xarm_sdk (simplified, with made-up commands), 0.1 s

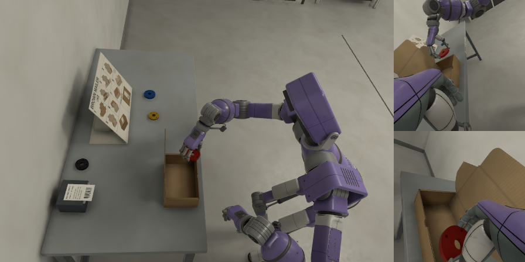R 551 -98 927, -1 0 -100, 71 70 -1, 63, tips 16 7 125, 22 84 125, 4 85 125, -13 79 122. L 399 249 963, 0 1 -100, -38 93 1, 41, tips 15 -19 124, 21 -75 125, 4 -75 125, -12 -76 121. Base. Camera 684 690 2054, -11 -63 -77, -99 4 11
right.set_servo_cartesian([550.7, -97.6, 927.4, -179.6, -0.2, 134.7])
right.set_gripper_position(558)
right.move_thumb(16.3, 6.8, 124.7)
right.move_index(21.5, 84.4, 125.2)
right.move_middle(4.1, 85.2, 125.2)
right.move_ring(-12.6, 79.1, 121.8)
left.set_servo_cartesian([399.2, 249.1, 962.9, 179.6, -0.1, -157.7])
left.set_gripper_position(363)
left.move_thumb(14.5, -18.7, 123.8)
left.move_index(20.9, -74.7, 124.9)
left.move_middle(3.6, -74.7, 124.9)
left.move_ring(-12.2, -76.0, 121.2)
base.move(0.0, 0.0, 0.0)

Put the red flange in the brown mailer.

right.set_servo_cartesian([570.5, -60.1, 914.4, -179.6, -0.2, 134.2])
right.set_gripper_position(430)
right.move_thumb(18.1, 51.8, 113.8)
right.move_index(20.4, 57.1, 120.3)
right.move_middle(4.8, 67.8, 121.9)
right.move_ring(-12.4, 76.9, 121.6)
left.set_servo_cartesian([399.2, 249.2, 962.9, 179.7, -0.1, -157.7])
left.set_gripper_position(362)
left.move_thumb(14.6, -19.2, 123.9)
left.move_index(20.9, -74.3, 124.8)
left.move_middle(3.6, -74.3, 124.8)
left.move_ring(-12.2, -75.2, 121.2)
base.move(0.0, -0.1, 0.0)
